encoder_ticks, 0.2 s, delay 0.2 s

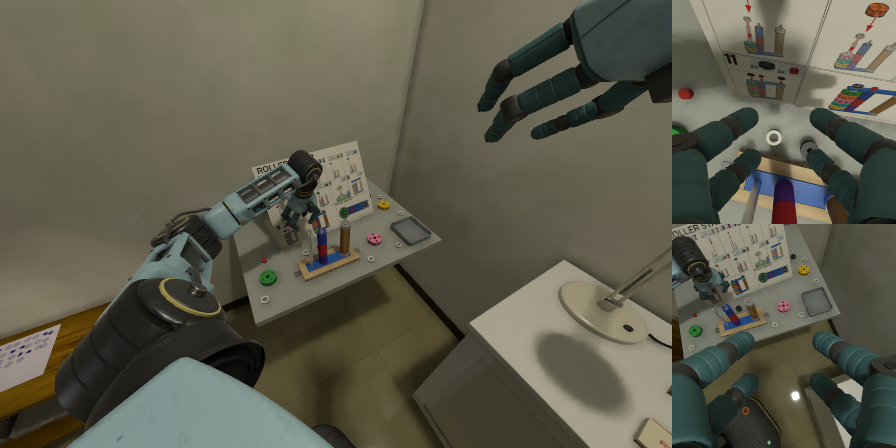R joints 131 19 -80 85 -69 76 -63, 447 75 532, 42 50 -76, 76 -65 0, 42, tips 19 -29 131, 19 29 131, -19 29 131, -19 -28 131. L joints 30 63 -19 91 -129 103 -1, 468 509 125, 4 26 -96, 99 -14 0, 37, tips 19 27 131, 19 -27 131, -19 -26 131, -19 27 131. Torso joints 657. Base. Head 40 41. Camera 117 57 605, 57 49 -66, 65 -76 0
3535,2263,1134,3011,1261,2914,1326,42,19,-29,131,19,29,131,-19,29,131,-19,-28,131,2384,2763,1832,3087,575,3218,2033,37,19,27,131,19,-27,131,-19,-26,131,-19,27,131,657,0,0,2048,2508,2517

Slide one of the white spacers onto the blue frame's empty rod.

3535,2263,1134,3011,1262,2914,1325,42,19,-29,131,19,29,131,-19,28,131,-19,-29,131,2390,2733,1837,3021,576,3220,2110,37,19,26,131,19,-27,131,-19,-26,130,-19,26,131,657,0,0,2048,2508,2518
